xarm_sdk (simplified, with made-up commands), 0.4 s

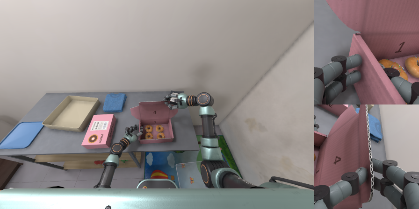R 565 -52 268, 40 76 -51, 76 3 65, 0, tips 0 -6 143, 12 10 147, -12 6 145. L 493 136 55, 82 -44 -36, -38 -90 22, 11, tips 0 15 144, 12 -14 146, -12 -14 145. Base. Head 0 50. Camera 119 10 768, 65 0 -76, 0 -100 1
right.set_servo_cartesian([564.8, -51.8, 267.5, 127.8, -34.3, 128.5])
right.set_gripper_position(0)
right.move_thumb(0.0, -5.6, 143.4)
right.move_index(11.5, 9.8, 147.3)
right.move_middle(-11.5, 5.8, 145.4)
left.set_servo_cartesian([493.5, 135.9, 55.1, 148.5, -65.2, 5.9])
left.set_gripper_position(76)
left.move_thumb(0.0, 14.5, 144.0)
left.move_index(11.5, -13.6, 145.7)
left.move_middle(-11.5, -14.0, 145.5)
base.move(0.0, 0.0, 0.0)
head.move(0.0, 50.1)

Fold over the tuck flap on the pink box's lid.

right.set_servo_cartesian([565.9, -52.5, 253.5, 123.8, -30.6, 132.5])
right.move_thumb(0.0, 14.9, 131.4)
right.move_index(11.5, -12.1, 136.8)
right.move_middle(-11.5, -11.7, 136.9)
left.set_servo_cartesian([492.7, 135.1, 46.4, 149.5, -66.4, 3.9])
left.set_gripper_position(0)
left.move_thumb(0.0, 0.0, 138.4)
left.move_index(11.5, -4.1, 142.1)
left.move_middle(-11.5, -4.5, 141.9)
